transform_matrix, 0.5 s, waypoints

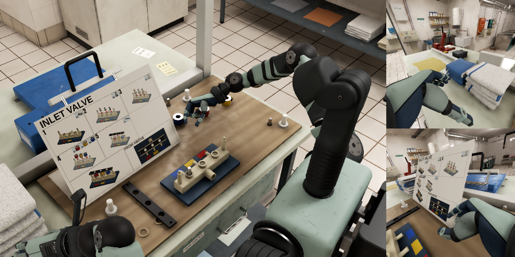R 552 -197 117, -20 82 -54, 98 21 -4, 16, tips 13 19 105, 13 59 106, 5 36 62, -8 34 55. L 479 440 275, 63 -31 -71, -44 -90 0, 81, tips 13 10 103, 18 -89 104, 3 -90 105, -11 -90 102. Camera -71 648 1060, 43 -59 -68, -81 -59 0
right matrix: -0.085 0.977 -0.198 0.552 0.538 0.212 0.816 -0.197 0.839 -0.038 -0.543 0.117; gripper: 0.016; thumb: 0.013 0.019 0.105; index: 0.013 0.059 0.106; middle: 0.005 0.036 0.062; ring: -0.008 0.034 0.055
left matrix: 0.641 -0.441 0.628 0.479 -0.312 -0.898 -0.312 0.440 0.701 0.004 -0.713 0.275; gripper: 0.081; thumb: 0.013 0.010 0.103; index: 0.018 -0.089 0.104; middle: 0.003 -0.090 0.105; ring: -0.011 -0.090 0.102

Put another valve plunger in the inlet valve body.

right matrix: 0.288 0.939 0.190 0.657 0.713 -0.343 0.612 -0.296 0.640 -0.041 -0.768 0.103; middle: 0.005 0.036 0.061
left matrix: 0.642 -0.441 0.628 0.480 -0.312 -0.898 -0.312 0.440 0.701 0.004 -0.713 0.275
